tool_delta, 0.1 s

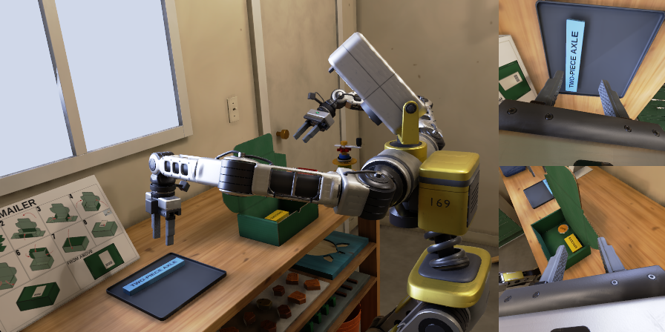R 158 356 1502, -75 56 -36, -46 -4 89, 50. L -289 497 1055, -13 98 -12, 68 0 -74, 59. Base. Camera 622, -3 29 96, 100 10 0

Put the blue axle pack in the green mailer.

R500500500500500500500 L478485505498500490500 B500500500
